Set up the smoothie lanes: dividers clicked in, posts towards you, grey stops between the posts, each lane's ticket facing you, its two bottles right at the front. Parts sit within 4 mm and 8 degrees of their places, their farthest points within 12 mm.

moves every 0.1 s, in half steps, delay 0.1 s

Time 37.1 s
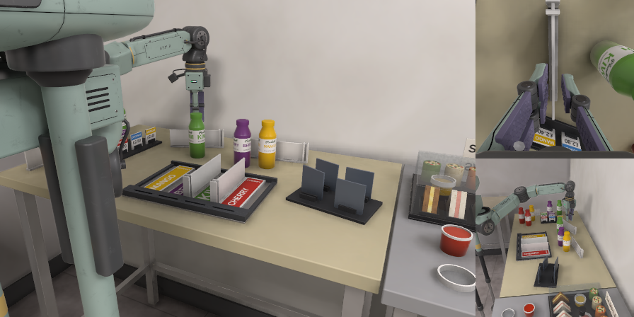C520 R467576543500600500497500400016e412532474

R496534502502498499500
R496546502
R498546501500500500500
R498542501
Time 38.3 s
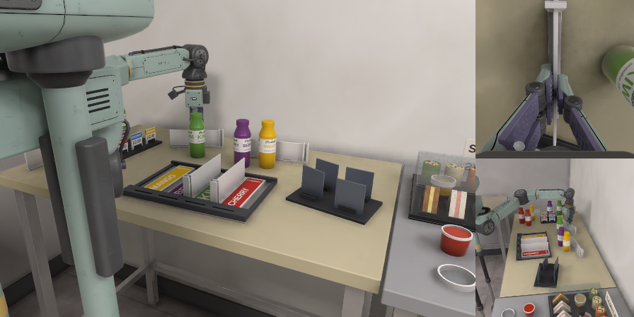C520 R466590544500600500498500400003e408538475

R500496500
R500474500
R501446497500502500500
R500412494500504500500e516458491
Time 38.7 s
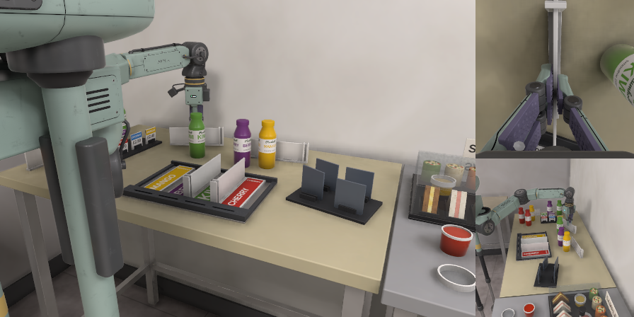C520 R466586544500600500498500400003e408537475

R497388488500508500500e518446486
R493378477500518500500e515442483
R489380463500532500500e504444479
R483398442500548500500
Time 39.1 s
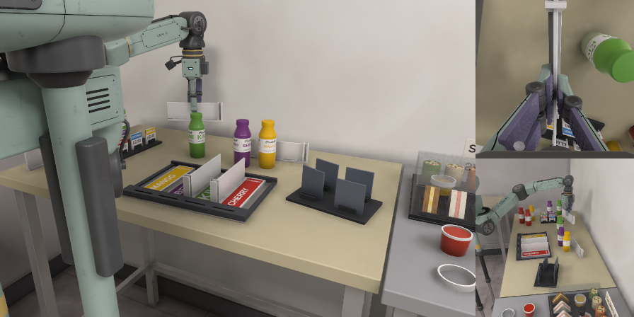C520 R465560539500600501484501401003e411524471

R477428423498564501500
R473468407498576501500e429488464
R472502399498584501500e416506463
R469534394498590501500e408528464
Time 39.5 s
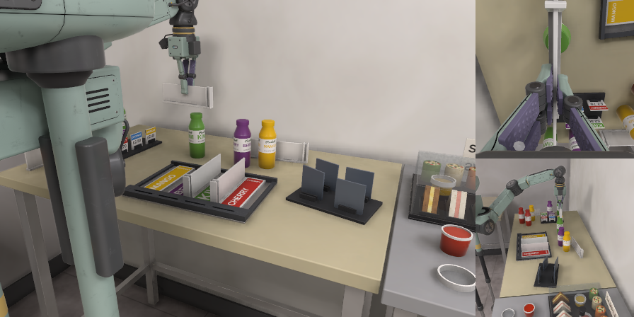C520 R461551523500600501443501418003e402521465

R469554392498590501500e410548470
R468570390496590502500e412562471
R469572394496590502500e422550463
R471576393496590500500e426538452
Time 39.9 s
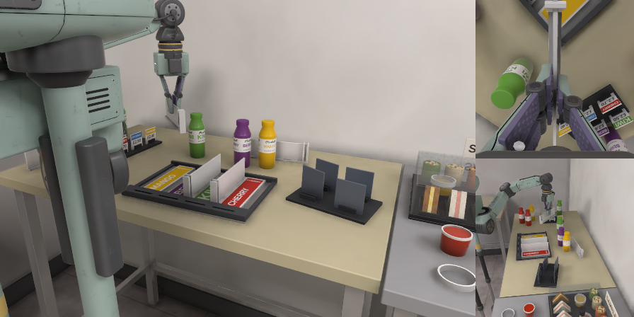C520 R454562501500600501405500469003e383529458

R472576395497588499500e431524442
R475570407497576499500e441530451
R480562424497562499500e455528460
R488552451497540499500e471508466
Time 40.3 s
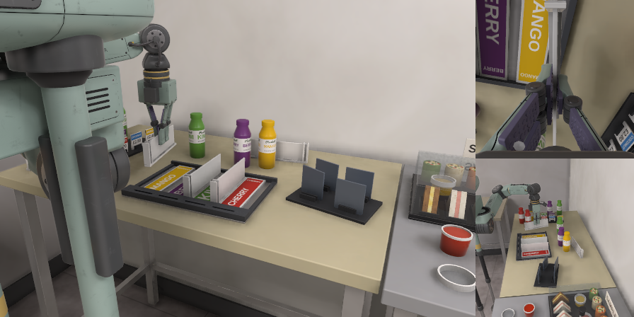C520 R448578479500600501405500532003e366537445

R494538474498522501500e485500480
R498520490e495502493
Re497504499
hold
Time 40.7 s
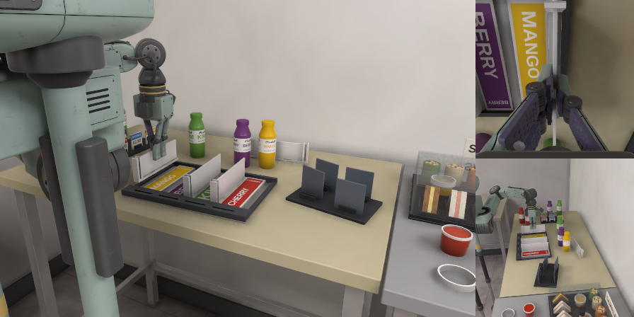C520 R447583475500600500409500541003e364537443

hold
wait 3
R500502500
R501508502504500498500
R501510502
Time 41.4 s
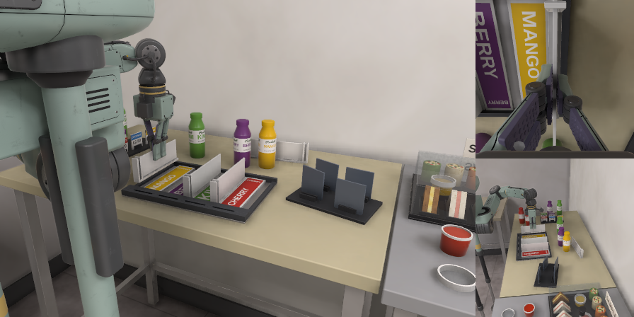C520 R447583476500600500409500541003e364537443

R500510500
R499508498
R498506496
R498504496
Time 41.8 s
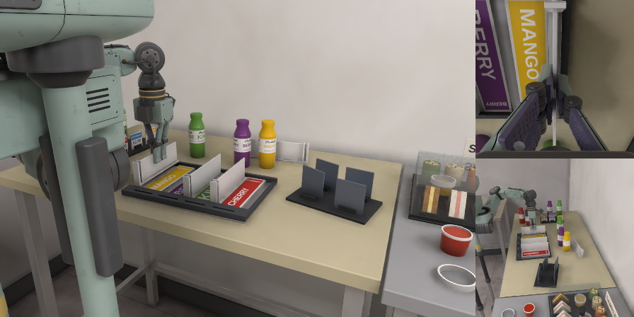C520 R447585476501600502409500541003e364538442

R500506500496500502500
R502510504
R501512502
R500512500
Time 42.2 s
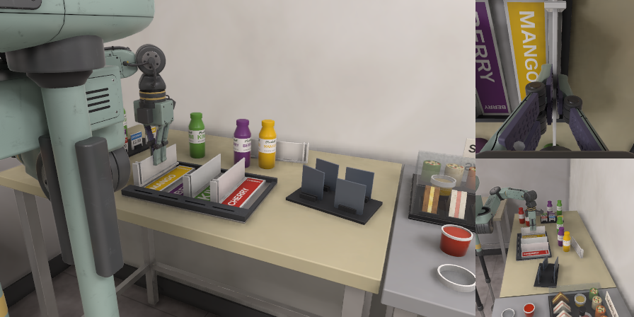C520 R447587476500600500409500541003e364539443

R500512500
R500512500e502498499
R500512500
R500516500
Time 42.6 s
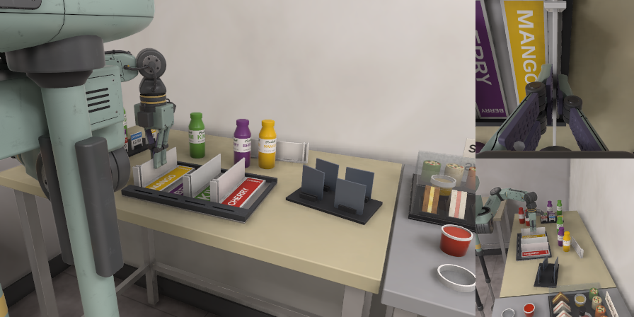C520 R447589476500600500409500541003e364539443

R500522500
R500526500
R501502502
hold
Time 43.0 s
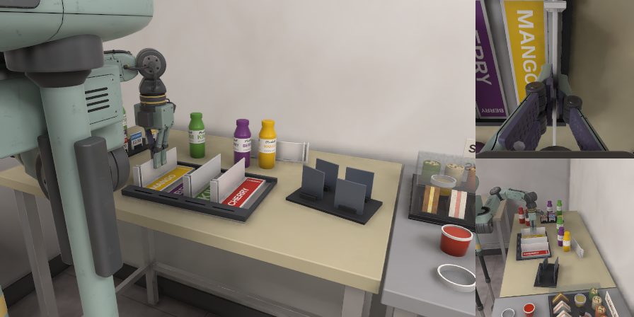C520 R447589476500600500409500541003e364539443

R500502500
hold
hold
hold
hold
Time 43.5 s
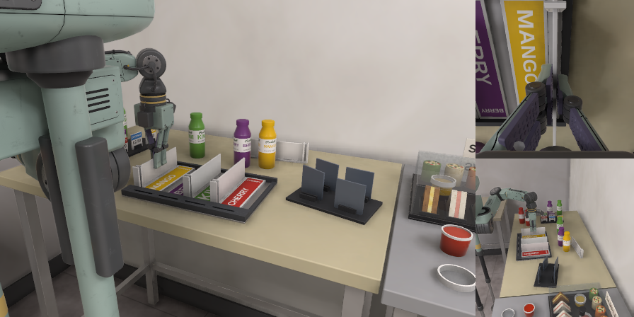C520 R447589476500600500409500541003e364540443

R500500500
hold
hold
R500500500500500500510
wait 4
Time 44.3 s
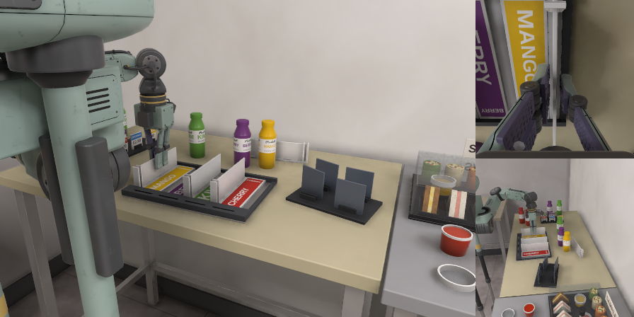C520 R447589476500600500409500541016e364540443

hold
R500488500
R500468500
R508452503500496500500e512470502
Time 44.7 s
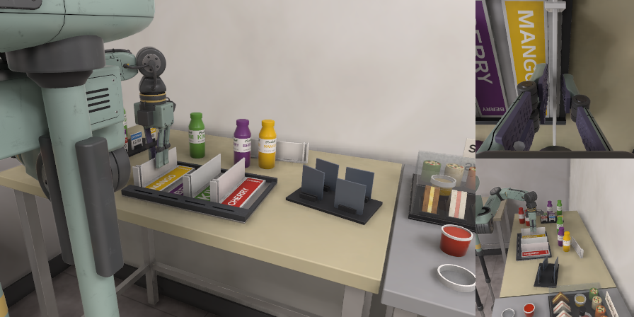C520 R447587476500600500409500541016e364539443

R519450510501490502500e524458512
R542450519501476502500e543446526
R570452530500458500500e564440541
R591450538500446500500e583454561
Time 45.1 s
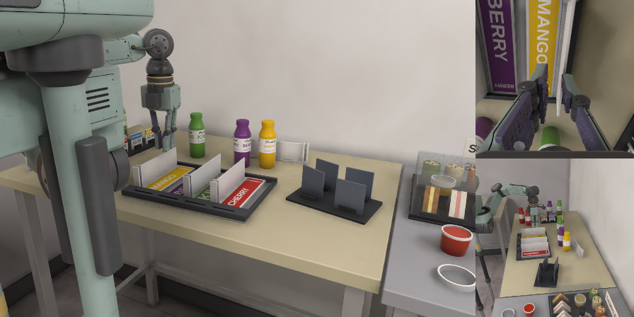C520 R456575479499600500403499524016e373528448

R602448545500438500500e596468571
R605452546499438498500e600484569
R607452545502436499500e604478559
R607454545502436499500e608486553
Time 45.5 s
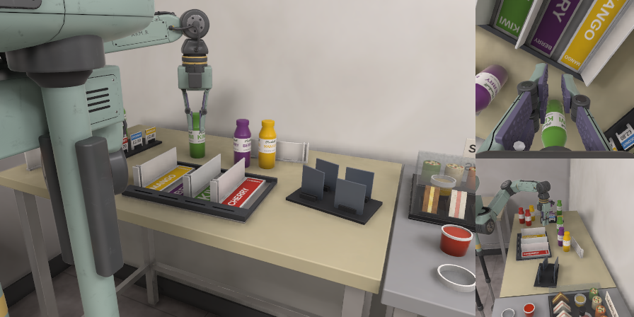C520 R475566488499600499401499485016e388523460

R608454547502436499500e612480541
R606460547502436499500e614490536
R608464549502434499500e621492531
R613476549502432499500
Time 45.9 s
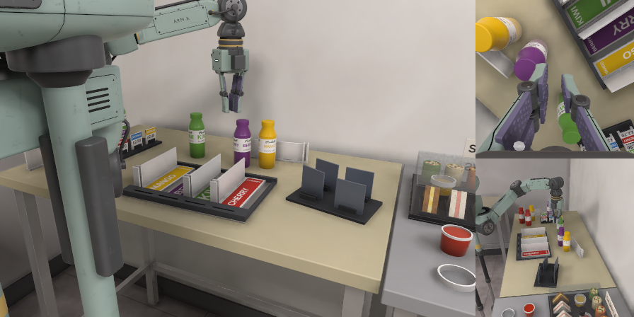C520 R497556497499600499419499442016e412520469

R616490550502430499500
R606514547504436498500
R595540543504442498500
R577570535502454499500e576528506
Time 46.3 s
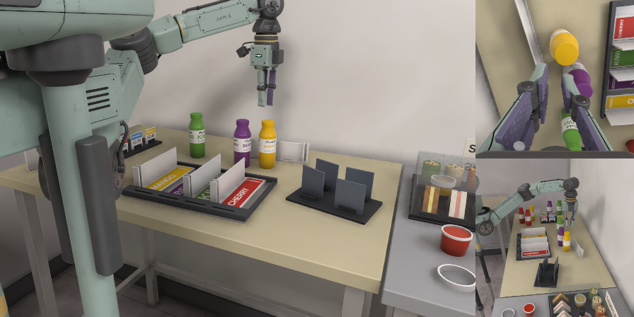C520 R521555507500600499455499411016e439520472

R554592526502468499500e543536510
R528590516502480499500e515538515
R512576508e495532515
R503548503502498499500
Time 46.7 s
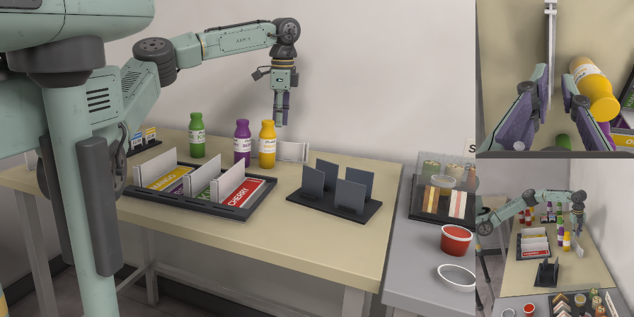C520 R531574512500600499475499403016e450528475

hold
hold
hold
R500502500
hold
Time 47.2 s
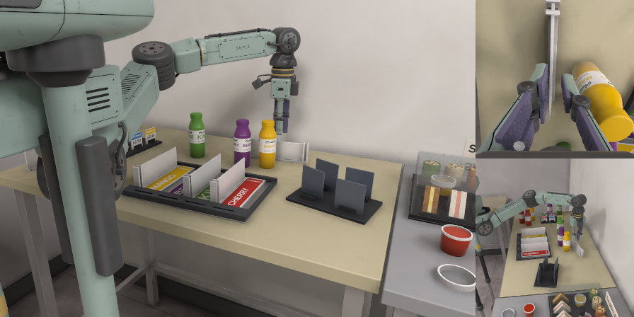C520 R531576512500600500475500403016e450529475

R500502500
hold
hold
R498518505500502500500
R497534508500506500500
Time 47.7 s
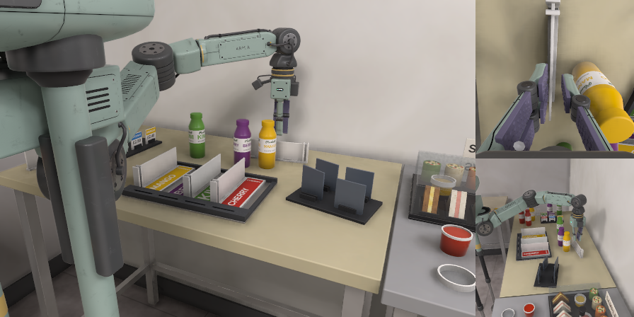C520 R531577512500600500475500403016e450529475

R499544507
R500542504500504500500
R499540503
R498536501500500500484e493508503
